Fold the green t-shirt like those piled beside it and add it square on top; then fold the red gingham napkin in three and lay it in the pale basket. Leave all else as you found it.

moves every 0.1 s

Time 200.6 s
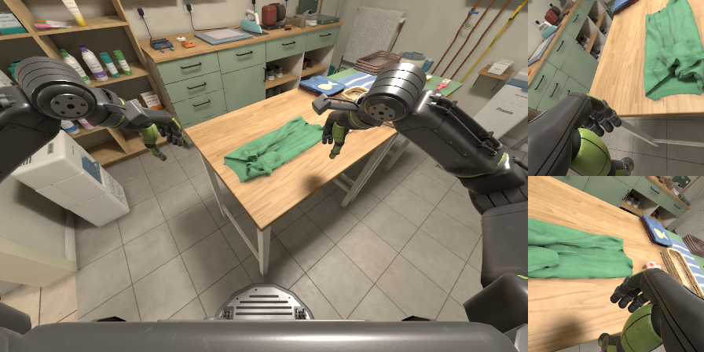C550 R550582349500600500500500600044t515517624i521576626m504577626r487577621l472579609e611567293 L442579344500600500466500406044t515483624i521424625m504423625r487423621l472421609e376559280 E500550

B500560426
B499556430
B499552435
B499547441
B499540450
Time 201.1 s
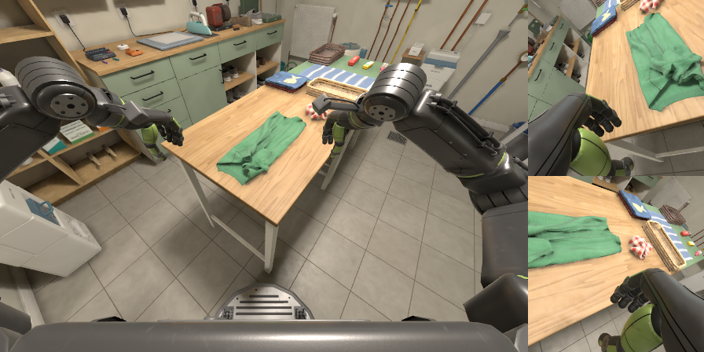C550 R550582349500600500500500600044t515517624i521576626m504577626r487577621l472579609e613567294 L443580344500600500466500406044t515483624i521424625m504423625r487423621l472421609e377559279 E500550

B499532459
B499524470
B499515481
B500507492
B501505495
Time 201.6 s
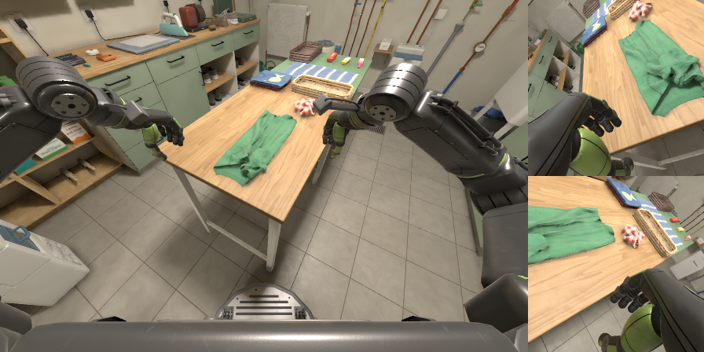C550 R550582349500600500500500600044t515517624i521576626m504577626r487577621l472579609e614567296 L443580344500600500466500406044t515483624i521424625m504423625r487423621l472421609e379559277 E500550

B504512489
B507523480
B510533471
B513541464
B516548458
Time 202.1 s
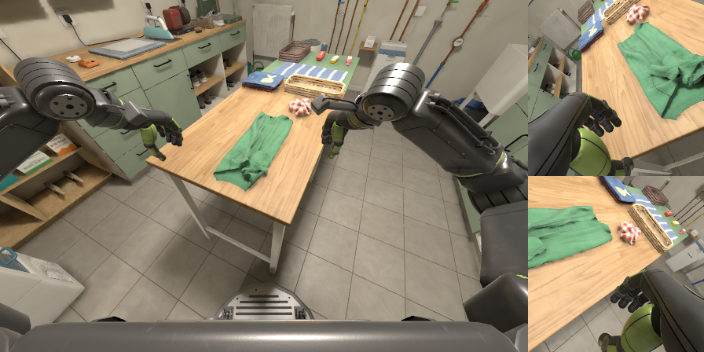C550 R549582349500600500500500600044t515517624i521576626m504577626r487577621l472579609e612567297 L442579344500600500466500406044t515483624i521424625m504423625r487423621l472421609e377559276 E500550

B519553453
B520557449
B521560446
B522562445
B522561446
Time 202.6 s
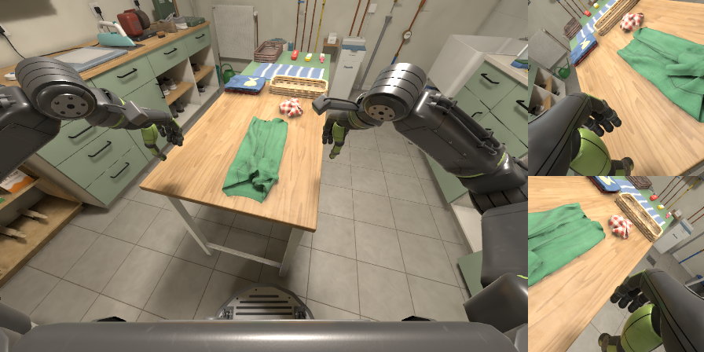C550 R550582349500600500500500600044t515517624i521576626m504577626r487577621l472579609e613567296 L442579344500600500466500406044t515483624i521424625m504423625r487423621l472421609e378559277 E500550

B521559448
B519555451
B517550454
B515543460
B512536468
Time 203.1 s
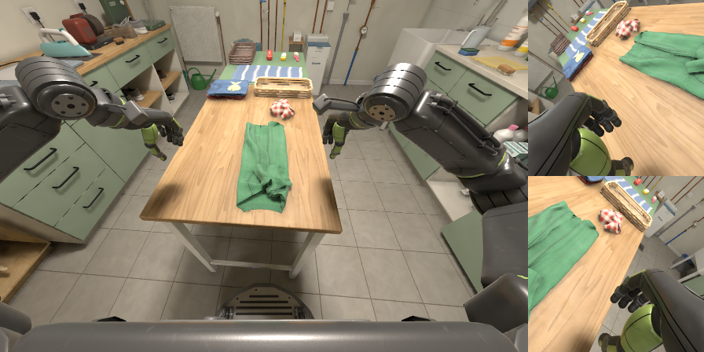C550 R550582349500600500500500600044t515517624i521576626m504577626r487577621l472579609e614567296 L443580344500600500466500406044t515483624i521424625m504423625r487423621l472421609e379559276 E500550

B509528476
B506519483
B503509492
hold
hold
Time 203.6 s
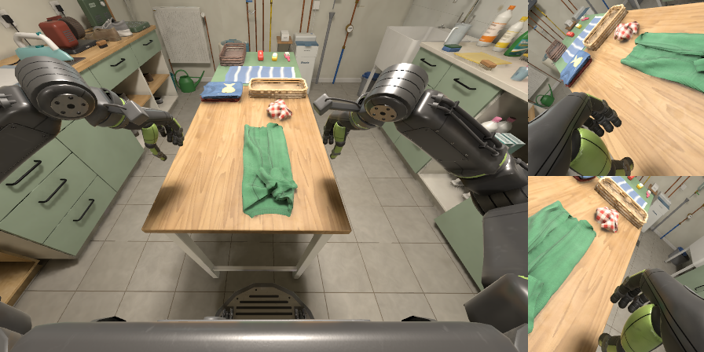C550 R550582348500600500500500600044t515517624i521576626m504577626r487577621l472579609e614567295 L443580343500600500466500406044t515483624i521424625m504423625r487423621l472421609e379559276 E500550

hold
hold
hold
hold
hold
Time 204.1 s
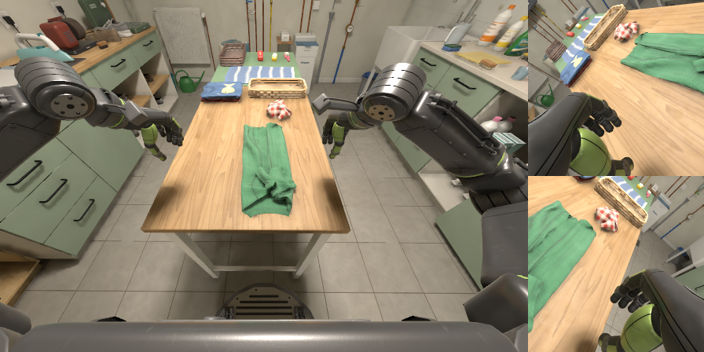C550 R550582349500600500500500600044t515517624i521576626m504577626r487577621l472579609e613567296 L442580344500600500466500406044t515483624i521424625m504423625r487423621l472421609e378559276 E500550

hold
R498499498500498500500
R494500498500495500500
R491500497500491500500
R489500497500489500500
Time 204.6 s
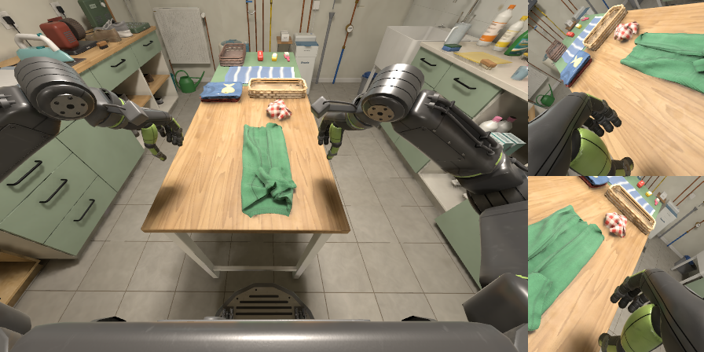C550 R547582348500600500490500600044t515517624i521576626m504577626r487577621l472579609e613567296 L442580344500600500466500406044t515483624i521424625m504423625r487423621l472421609e378559276 E500550

R487500497500487500500
R486501497500486501500
R486501497501486501500
R486500497501486500500
R487500497500486500500
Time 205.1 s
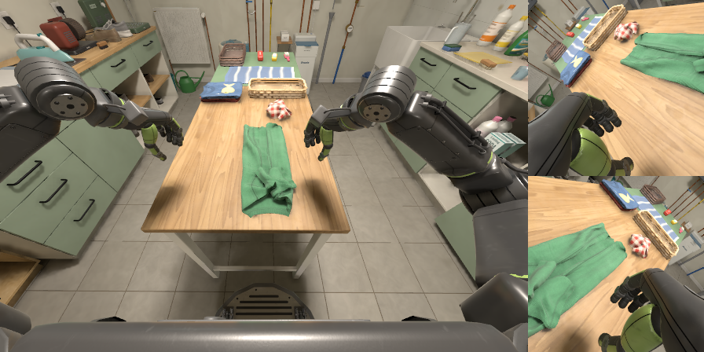C550 R539583347500600500464500593044t515517624i521576626m504577626r487577621l472579609e611568298 L442580344500600500466500406044t515483624i521424625m504423625r487423621l472421609e378559276 E500550

R487501497500485500500
R488501498500485500500
R489501498500486501500
R489501498500486501500
R489501499500486500500t500502500i500498500m500499500r500498500l500498500
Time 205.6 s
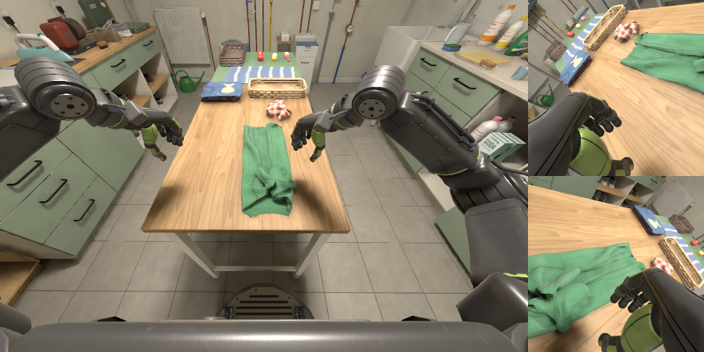C550 R532584346500600500440500580044t515517624i521576626m504577626r487577621l472579609e609570299 L442580344500600500466500406044t515483624i521424625m504423625r487423621l472421609e378559276 E500550

R489500499500486500500t501506499i500496499m500498499
R490501499500485500500t500501500i500498500m500499500
R491501500501486500500m500499500
R491501500501486501500i500501500m500499500
R491501500500486501500
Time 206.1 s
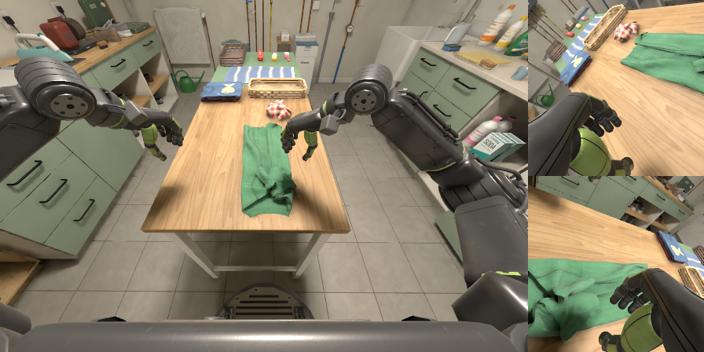C550 R526585346500600500420500560041t515519624i521574626m504575625r487575621l472577609e606571301 L442580344500600500466500406044t515483624i521424625m504423625r487423621l472421609e378559276 E500550

R492501500500486500500
R492501500500486500500
R492501501500485500500
R493501502500485500500
R493501502500486500500
